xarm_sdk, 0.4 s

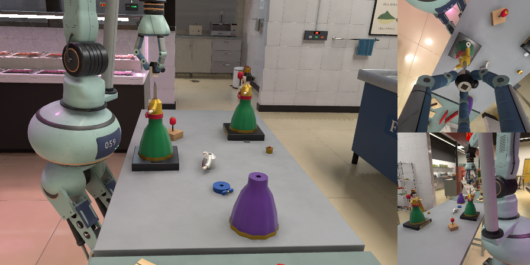R 281 -65 322, 0 -1 -100, 89 45 0, 29, tips 0 -21 146, 20 11 146, -19 12 146. Base. Camera 774 -981 476, -33 88 -33, 93 36 3
arm.set_servo_cartesian([281.3, -64.7, 321.7, -179.9, 0.5, 116.9])
arm.set_gripper_position(173)
arm.move_thumb(0.0, -21.4, 146.1)
arm.move_index(20.5, 11.5, 145.9)
arm.move_middle(-19.4, 11.6, 145.9)
base.move(0.0, 0.0, 0.0)

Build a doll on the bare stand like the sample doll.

arm.set_servo_cartesian([281.0, -63.7, 296.8, -179.9, 0.5, 116.9])
arm.set_gripper_position(84)
arm.move_thumb(0.0, -6.8, 139.8)
arm.move_index(2.5, 1.4, 136.9)
arm.move_middle(-2.1, 1.1, 136.8)
base.move(-0.2, 0.0, 0.0)
